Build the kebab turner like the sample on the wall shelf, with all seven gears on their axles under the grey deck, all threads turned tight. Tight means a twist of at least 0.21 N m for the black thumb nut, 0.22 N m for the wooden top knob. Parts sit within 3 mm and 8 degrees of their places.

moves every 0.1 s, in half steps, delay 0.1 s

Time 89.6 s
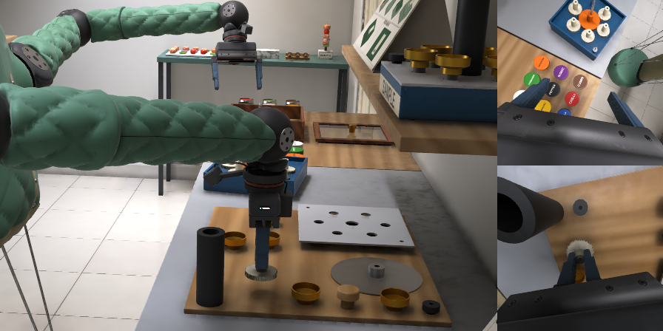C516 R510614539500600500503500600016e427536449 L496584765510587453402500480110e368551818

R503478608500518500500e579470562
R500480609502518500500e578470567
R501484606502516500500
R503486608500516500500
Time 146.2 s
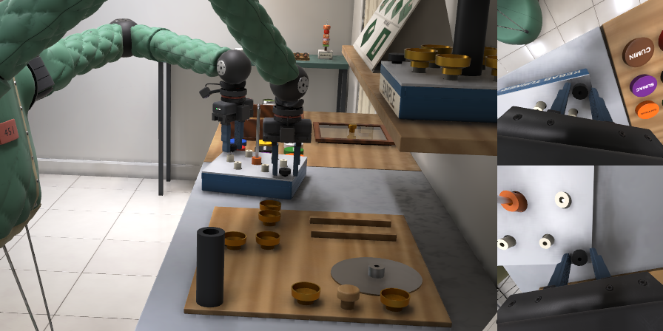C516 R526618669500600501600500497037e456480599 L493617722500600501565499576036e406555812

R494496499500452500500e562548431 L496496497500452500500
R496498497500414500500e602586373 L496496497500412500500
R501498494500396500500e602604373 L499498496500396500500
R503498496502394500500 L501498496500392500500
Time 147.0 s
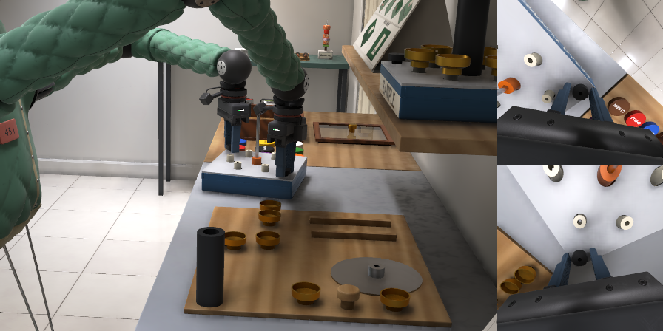C516 R525617670500600500529500596037e478503567 L493618722500600500443500582036e405555812

R499498496502394500500 L499496496500394500500
R499498496502392500500 L498498498502390500500e509496497
R498498500500392500500 L498498498502392500500
R498498500500390500500e522552489 L498496498500390500500
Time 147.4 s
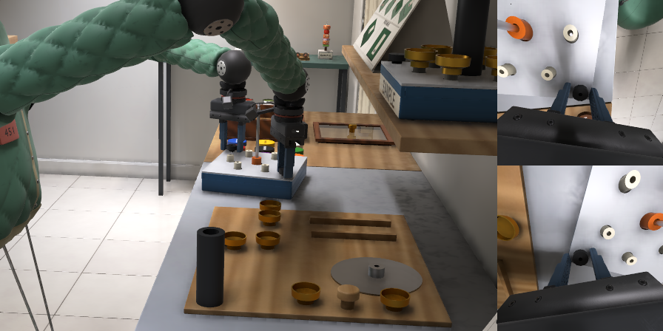C516 R525617669499600500454499589037e483513559 L493617722500600501402500518036e405554812

R496498499500392498500 L496498499500392500500
R496496499500392498500 L496496499500392500500
R496498497500392500500 L498496498500392500500e506498499
R499498496502392500500 L498496498500392500500
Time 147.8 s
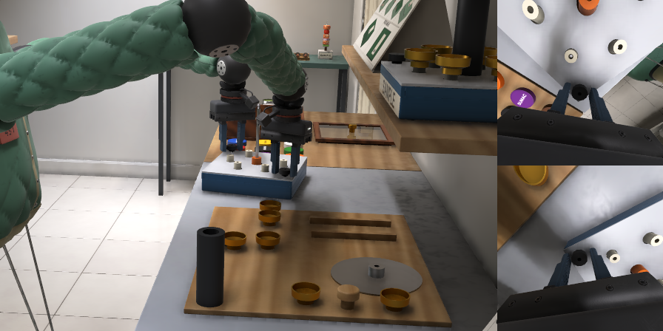C516 R525617669499600500405500530037e486521555 L493618722499600500417500444036e405555812

R498498498502392500500 L498496498500392500500e507494497
R498498498500390500500e514546502 L498498498500390500500
R498496500500392500500 L498496498502392500500
R498496500500392500500 L498496500500392500500
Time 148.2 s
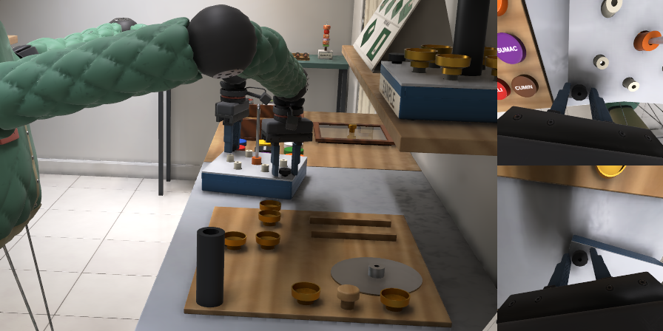C516 R525617669499600500411499454037e488529552 L493618722499600500481500402036e405554812

R498498498500390500500e512540502 L498496498500390500500e507498497
R498496498502392500500 L498496498500390500500
R496498497502392500500 L498496498502392500500
R498498498500402498500e507534505 L496498497500392500500e509498497
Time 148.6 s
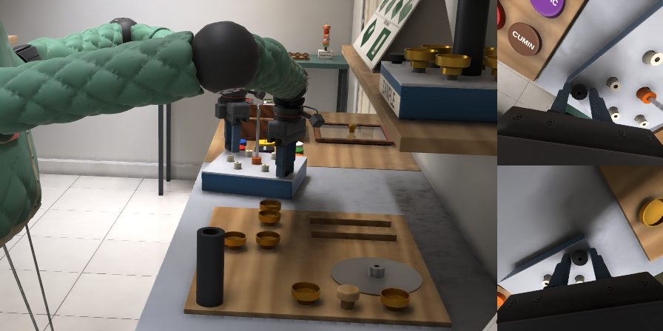C516 R525617669499600500470500405037e490535550 L493617722499600500556500417036e405554812

R498498500500438498500 L498498498500390498500
L498496500500394498500
L496496499500392500500e509494495
R498496498500500500500 L498496498500400500500
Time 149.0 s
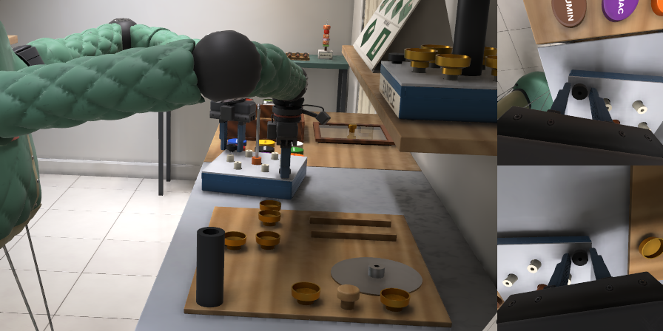C516 R525617669500600500497500400037e490537550 L493618722500600500598500481036e405554812

L498496498500438500500
hold
hold
R496496499500500500477 L498496498500500500478
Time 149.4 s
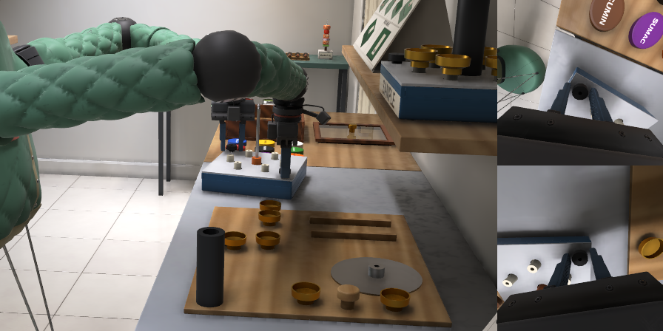C516 R525617669500600500497500400037e490537550 L493618722500600500600500508036e405554812

hold
R498498498
hold
hold
R498498498500528500500 L498496498500528500500
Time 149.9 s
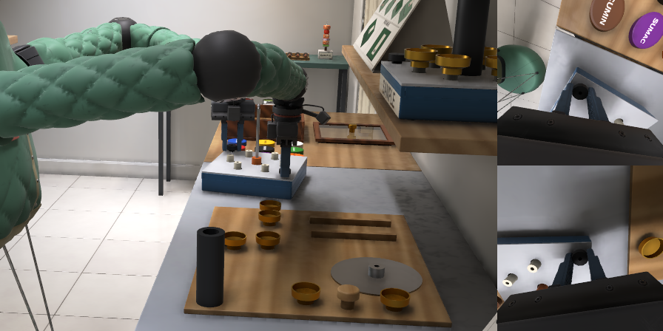C516 R525617669500600500497500400027e490537550 L493617722500600500600500509027e405554812

R498498498500570500500 L498496498500570500500
R498498498500598500500e498484522 L498496498500598498500
R498498498500606500500 L498496498500606500500
R498498498500608500500 L498496498500608500500e509496497
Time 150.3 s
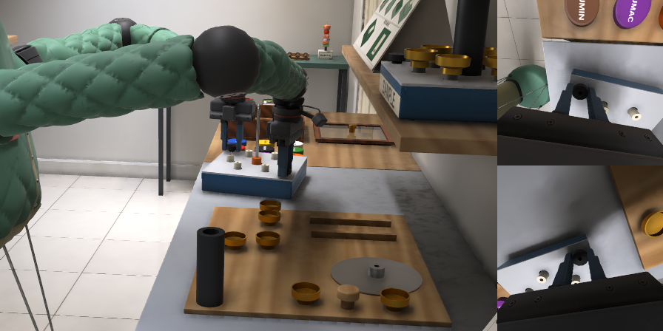C516 R525617669500600500448500414027e489532551 L493617722500600500591500459027e405555812

R498498498500608500500 L500496498500610500500
R498498498500608500500e496480524 L500496498500608500500
R496498497500608502500 L500496498500608500500
R496498497500608502500e494476527 L500496498500610500500e508496499
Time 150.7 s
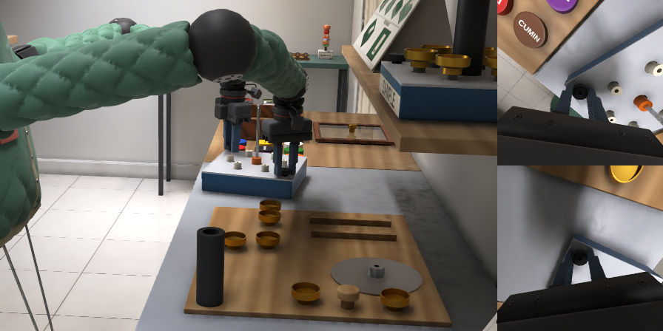C516 R525617669500600500403500477027e487526553 L493617722499600500534500406027e405555812

R496498497500606502500 L500498498498608500500
R496498497498610502500 L501498496498610500500
R496498497498608502500 L501498496500608500500e509496497
R496498497500608502500e491472533 L501498496498608500500
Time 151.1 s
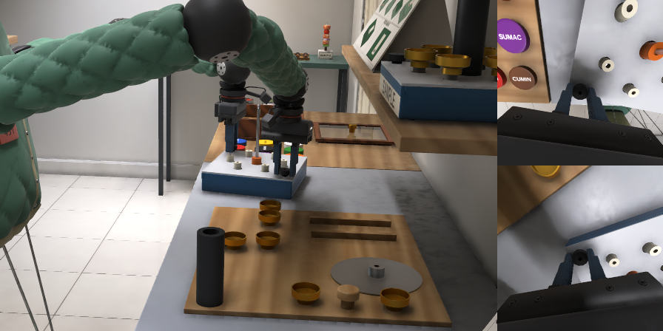C516 R525617669500600500414500552027e485519557 L493618722499600501458500409027e405554812

R496498497500608500500 L501498496498610500500
R496498497500610502500 L499498496498610500500
R496498497500608502500 L499498496498608500500
R496498497500606500500e485468542 L499498494500608500500e509498497
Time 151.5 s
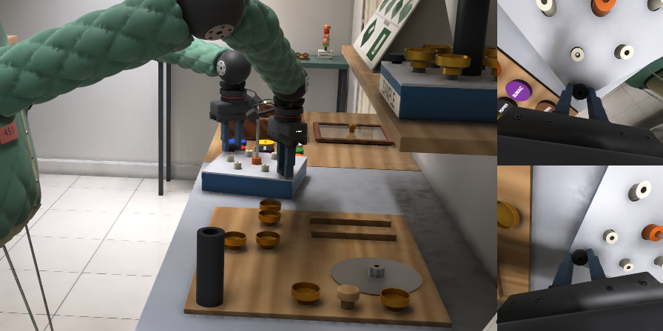C516 R525618669499600501476499597027e481510561 L493618723500600501406500466027e405555812

R496498497500608500500 L499498494500608500500
R496498497500608500500 L499498494498608502500
R496498497500608500500 L499498494498608502500e506502499
R496498499500606502500 L497498493500608502500
